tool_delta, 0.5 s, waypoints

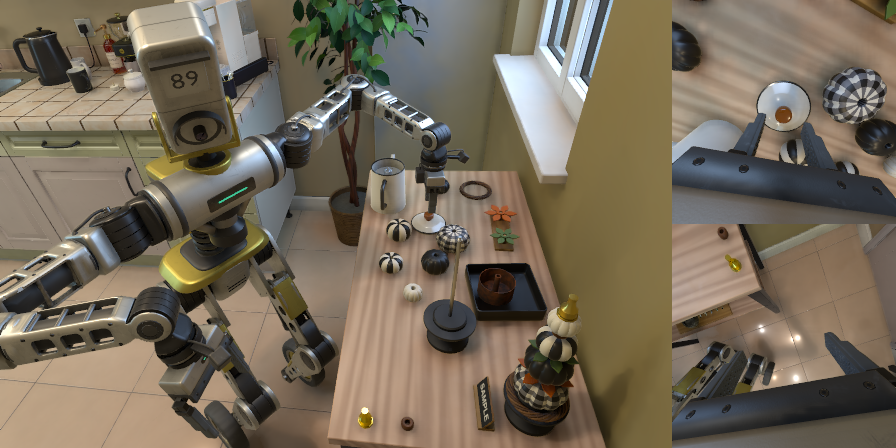R -237 667 392, 29 96 -8, -27 0 -96, 108. L 210 749 1013, -1 100 0, -2 0 -100, 50. Base. Camera 831, -5 62 78, 100 8 0

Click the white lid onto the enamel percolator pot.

R500500500500500501500 L500500510500500500500
